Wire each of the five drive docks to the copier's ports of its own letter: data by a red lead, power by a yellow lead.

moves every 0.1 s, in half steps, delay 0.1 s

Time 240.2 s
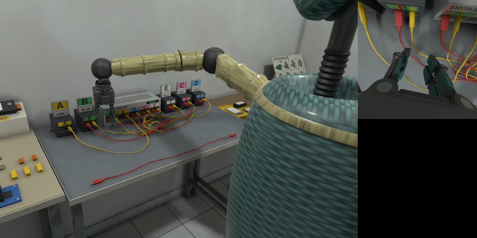C524 R427625517498600501593501537044e543559550

R608502514499530497500e599504533
R609504515499532497500e598506527
R609504515499532497500e606508525
R610504514498530499500e604512520
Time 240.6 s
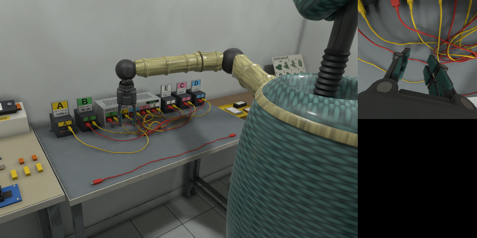C524 R451625521499600501599501514044e566560557

R610504514498530499500e609514515
R609504515499530497500e610514511
R608504514499530497500e610516506
R608506514499530497500e608520501
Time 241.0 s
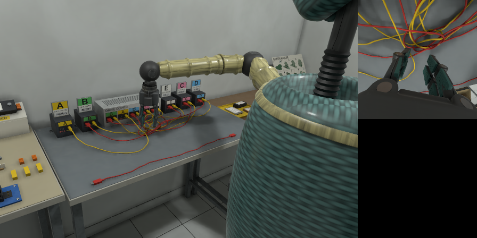C524 R474626524499600501600501492044e590563559

R609506515499530497500e611524496
R609506515501532498500e613524490
R609504515500532500500e617528483
R609504513498530499500
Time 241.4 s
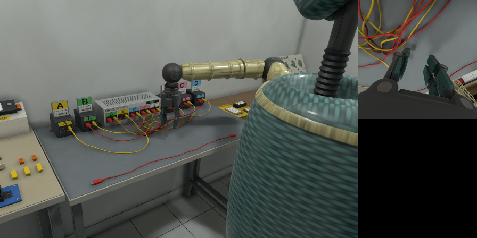C524 R498628527499600502595502470044e615569557

R609504513499530497500
R608504514499530497500
R608504517501530498500
R609506515501530498500
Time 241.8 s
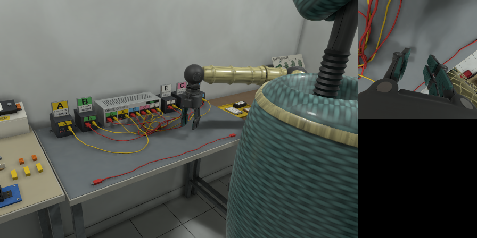C524 R521629531499600501586501449044e640577549

R609504515498530499500e611534442
R608504514498530499500
R608504514501532498500
R608504514501530498500
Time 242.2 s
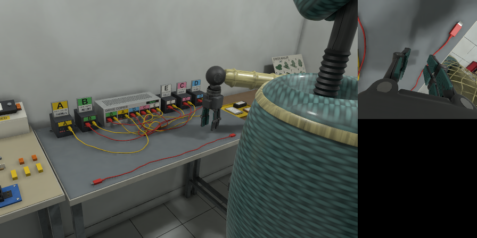C524 R545630534499600501572501431044e665585535

R597504513499526497500
R583504512499522497500
R559502509501514498500
R541502505
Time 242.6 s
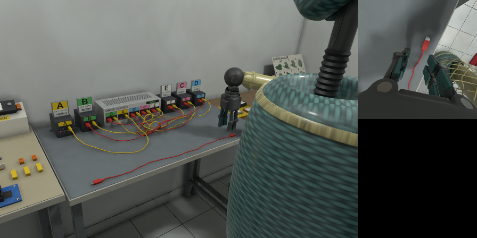C524 R563631537500600501560501420044e681591520

R520500502
hold
hold
R500518500498500499482
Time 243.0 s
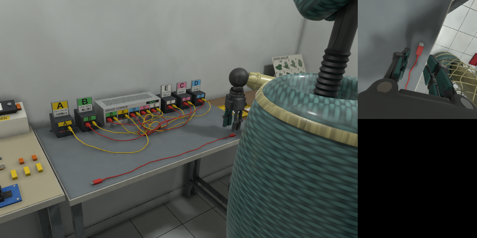C524 R566631537500600501560501420044e683591518

R501538498
R501546498
R500542500
R500534500
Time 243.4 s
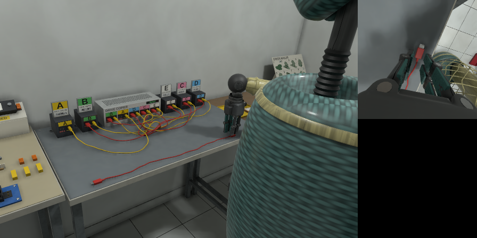C524 R566640537501600501560500420026e684591517

R501524498
R501512498
hold
R498502499500500500474
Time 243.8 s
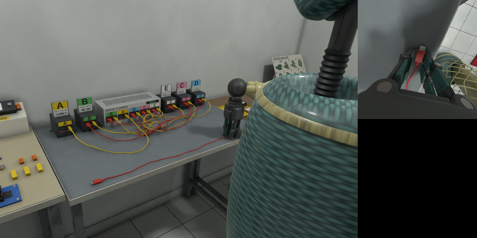C524 R566643537500600501560501420026e684591517

hold
hold
hold
hold
hold
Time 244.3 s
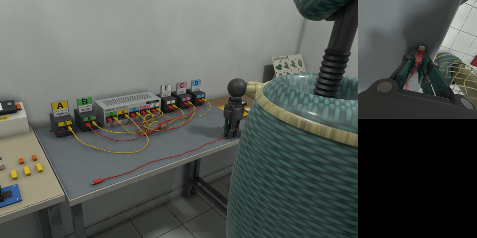C524 R566643537500600501560500420016e684591517

R500484500
R498464499
R487448499500494500500
R472444500500486500500
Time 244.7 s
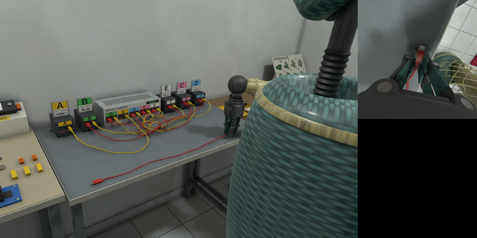C524 R565636537500600501562501421016e683591518

R443456502500476500500
R418470501500468500500
R402484501500464500500
R399492499500464500500
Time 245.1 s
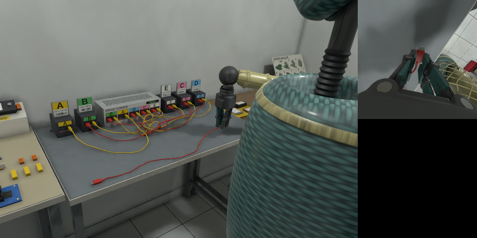C524 R549629538500600501577500437016e668586532

R399494499500464500500
R400494501500464500500
R400496501499464502500
R400496501501464503500
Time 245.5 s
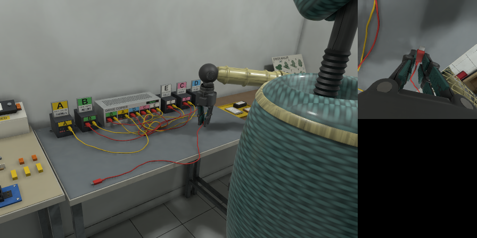C524 R527628538501600500592499460016e646578546

R400494501501464503500
R398494500502464501500
R399496499502462501500
R401496500501462503500
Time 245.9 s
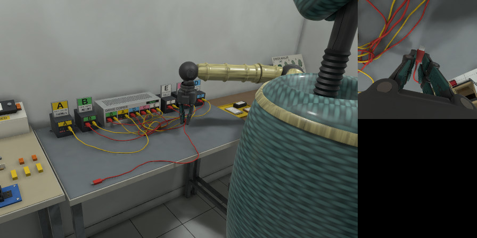C524 R505627538501600501599500487016e624571555

R400494501499464502500
R400494501499464502500
R400494501502464501500
R400494501502464501500e403482508
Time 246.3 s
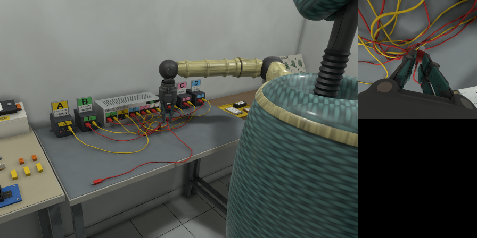C524 R483626538500600500599500514016e601565559

R400494501501464503500e403488503
R400496501501464503500e403488499
R400494501502464501500e405488495
R402496501502464501500
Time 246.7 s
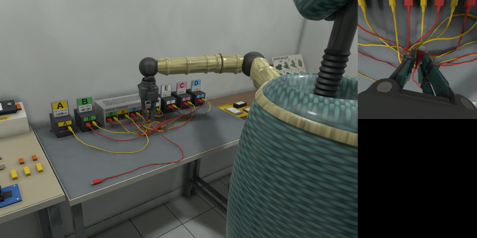C524 R461625539500600500591500541016e579562558

R405498504502464501500
R413498509499468502500
R431502515499482502500e437504489
R447510522502494501500
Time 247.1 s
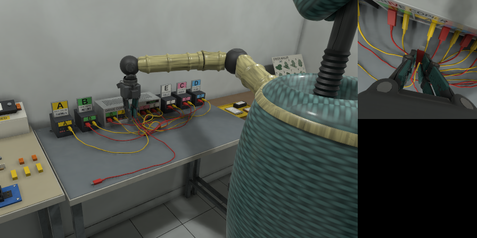C524 R442625540500600499580500559016e561560556

R465522528502498501500
R477528528
R489530519
R494524510
